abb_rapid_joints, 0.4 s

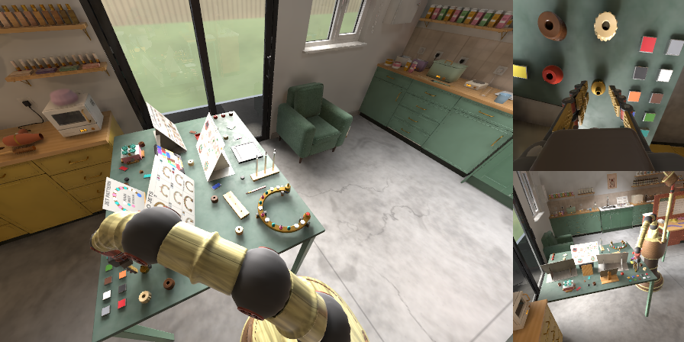R joints -47 42 28 64 0 45 -142, 514 517 51, 0 0 -100, -15 99 0, 44. Torso joints 277. Base. Camera 52 166 949, 64 -29 -72, -41 -91 1
MoveAbsJ [-46.9,42.2,27.6,64.4,-0.3,45.3,-141.6], vmax, fine, tool0;
g_MoveTo 44.2;
Set_torso [276.9];
Set_base [0.0,0.0,0.0];

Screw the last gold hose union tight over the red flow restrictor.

MoveAbsJ [-46.9,44.0,28.1,63.6,-0.2,43.6,-141.7], vmax, fine, tool0;
Set_base [0.1,0.1,0.0];
